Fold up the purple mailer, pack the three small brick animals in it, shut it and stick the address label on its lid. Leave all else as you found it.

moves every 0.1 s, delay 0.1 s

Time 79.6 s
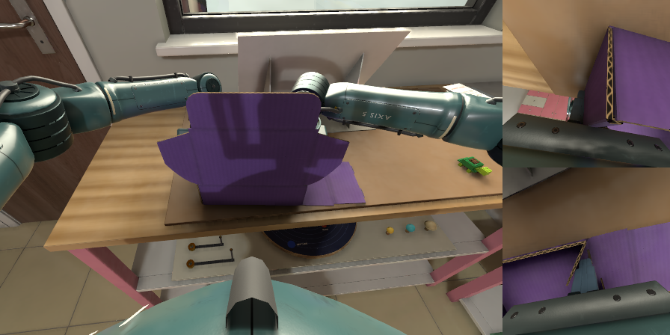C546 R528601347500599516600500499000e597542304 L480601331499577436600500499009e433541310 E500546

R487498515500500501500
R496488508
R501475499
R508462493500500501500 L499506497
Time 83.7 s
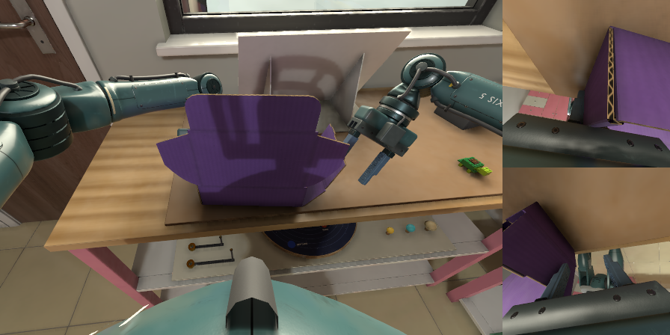C546 R555586328455580461589539477063e620546286 L480601331498577436600500498009e434540310 E500546

R479488496481489486500e457483534
R478491499487489487500e457481530
R477496503494489488500e459481524 Le503507500
R477502504498490489500e461485519
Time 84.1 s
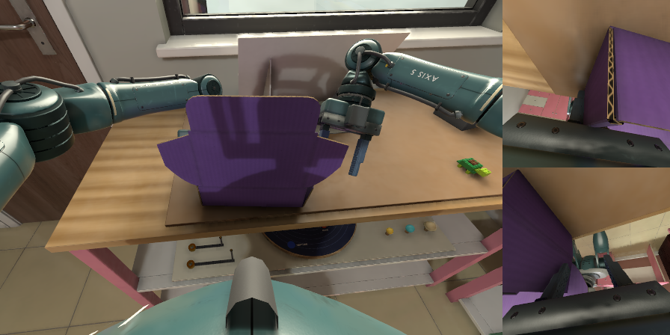C546 R546581326480574436598513485063e602539301 L480602331499577436600500498009e434541310 E500546

R477506504500492491500e464486515
R476511504500496496500e471492510
R477515503500499500495e478497507
R484518502
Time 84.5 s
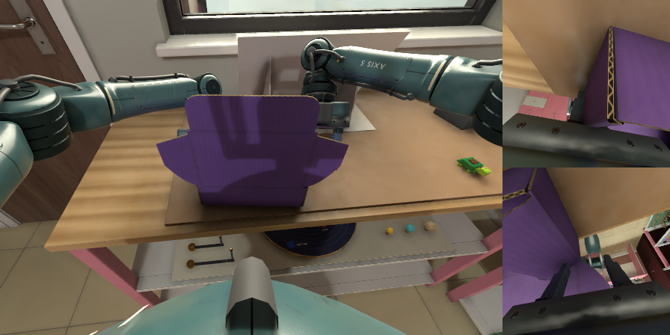C546 R536583327498574433600499496063e587533308 L480601331499577436600500498009e433540310 E500546

R492518501501500501473
R497520501
R499519501500501500477 L500505497
R502516501
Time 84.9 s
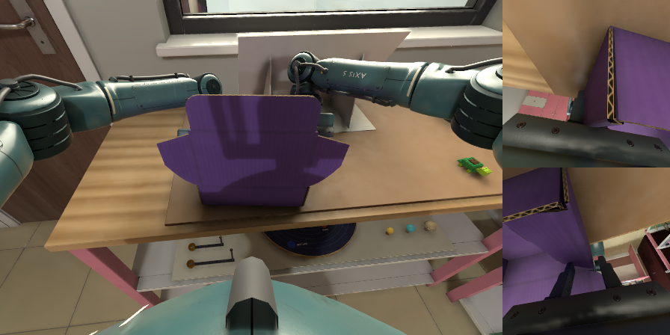C546 R532590328497574433600501497039e583535309 L480601331499577437600500498009e433540310 E500546

R505512501
R504509501
hold
hold
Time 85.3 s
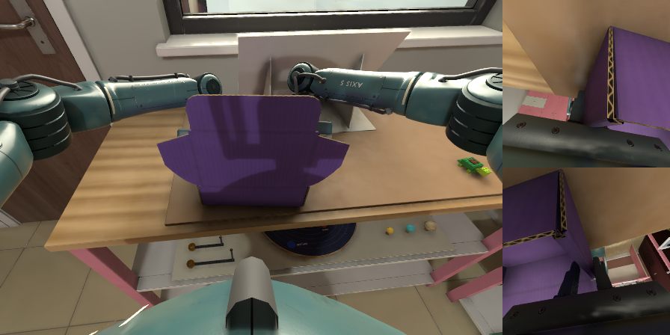C546 R532594328497574433600501496026e583537309 L480601331499577437600500499009e433540310 E500546

hold
hold
R500506500500500495510
R498510501500500490514
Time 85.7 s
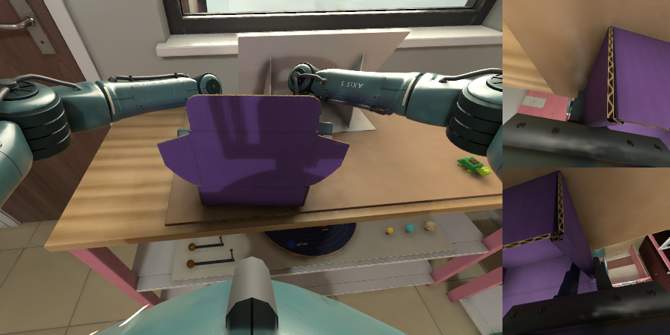C546 R532594328497574433600500496026e583538309 L480601331499577437600500499009e433540310 E500546

R499509501499500488500
R502504500499500489490
R503502500500500493500
R503501501500500498478e498494500 Le505508501
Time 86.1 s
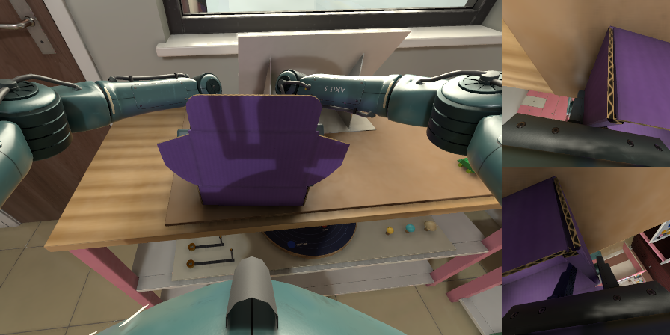C546 R532597328509573433599484496034e577538310 L480601331499577436600500499009e433540310 E500546

R503500501500500502500
R503501500500499504490
R502501500500499504490
R502500500500500505491
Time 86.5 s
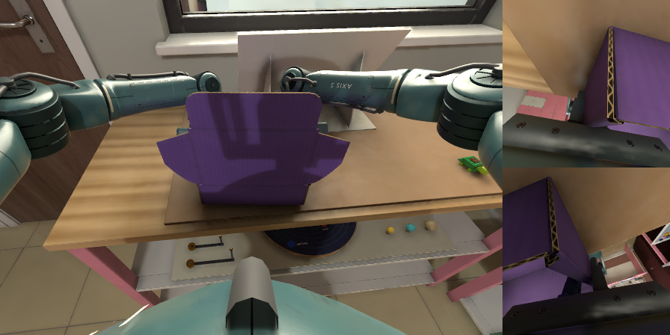C546 R533595328505574433599490496015e578536310 L480601331499577437600500499009e433540310 E500546

R501500501500500506500
R501501501500499507497
R501505501
R501509501
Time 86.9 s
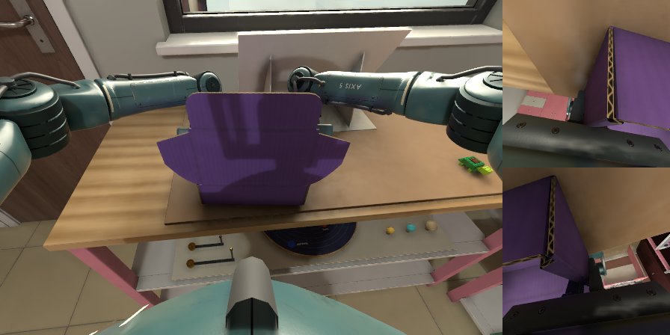C546 R534595327499574433600500498009e582536309 L480601331499577437600500499009e433540310 E500546

R501514501
R501518501
R501520501501503500497
R501521501
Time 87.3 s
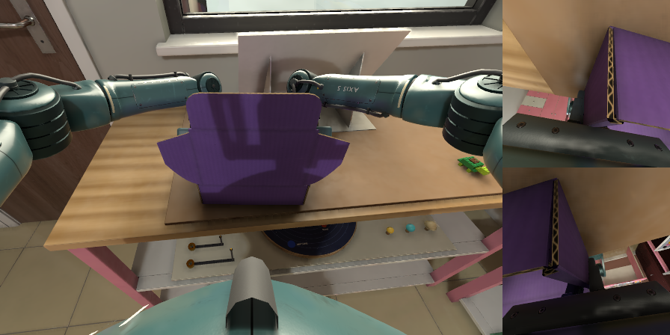C546 R534597328500574433600500499010e581538310 L480601331499577437600500499009e433540310 E500546

R501520500
R501519499
hold
hold
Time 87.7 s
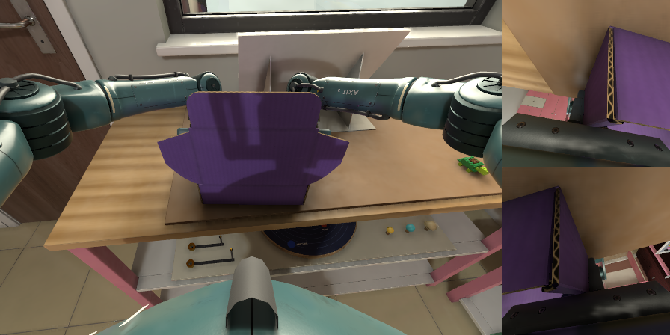C546 R534599329499576435600500499010e582538310 L480601331499577437600500499009e434540311 E500546

hold
hold
R501518498
R501519498
R501519498
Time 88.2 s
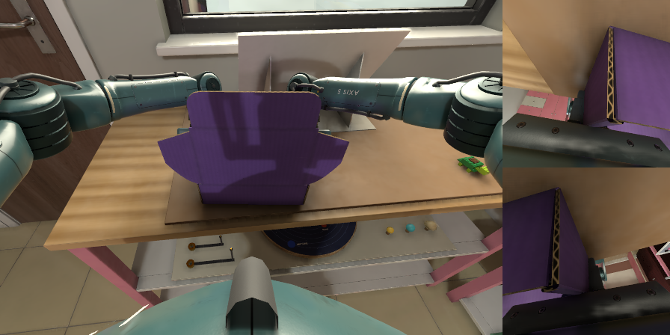C546 R534600329499577436600500499009e582538310 L480601331499577437600500499009e434540311 E500546

R501519498
hold
R501518498
R501514498
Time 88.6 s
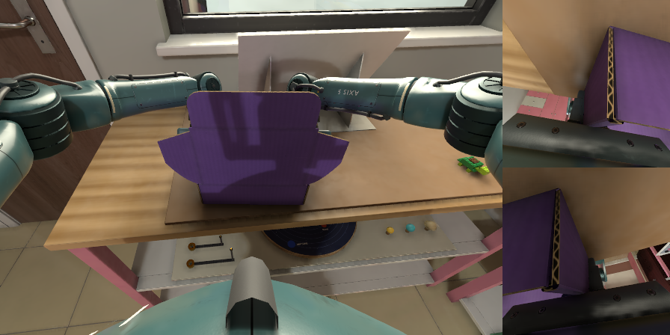C546 R534600329499577436600500499009e582538310 L480601331499577437600500499009e434540311 E500546

R501509498495503501495
R501505498
R501502498
hold
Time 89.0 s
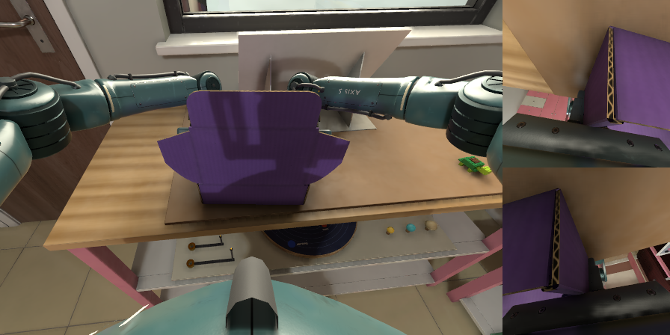C546 R534599328499577436600500499009e583538309 L480600331499577436600500499009e433540310 E500546

R500502498
hold
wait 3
R501503497 L500506495
R501503494 L500506492 B504500500
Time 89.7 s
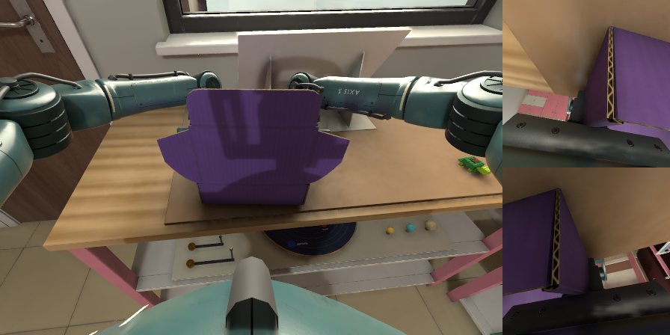C546 R534599328499576436600500499009e582538309 L480600331499577436600500499009e434540310 E500546

R501502490 L500506488 B508500500
R500503489 L499506487 B510500500
R500503490 L499507488 B510500500
R500503492 L499506490 B508500500
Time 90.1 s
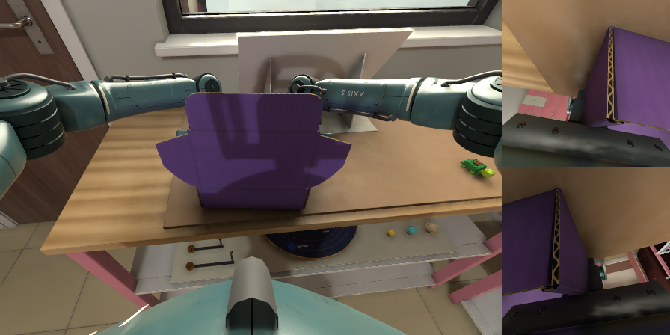C546 R534599325499577436600500499009e585537309 L480600328499577436600500499009e431540309 E500546

R500503495 L499507493
hold
hold
hold
